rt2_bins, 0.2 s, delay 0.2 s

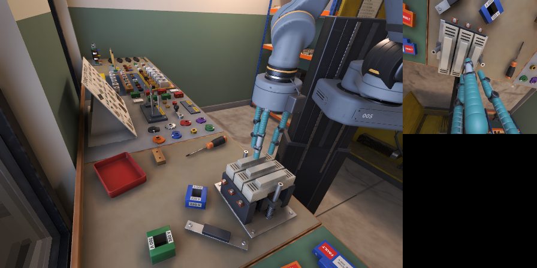R 247 -301 1020, 0 0 -100, 9 -100 0, 42. Base. Camera 712 -408 1345, -83 -11 -54, -16 99 4

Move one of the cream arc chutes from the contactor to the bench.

0 128 127 113 127 126 128 171 128 128 128
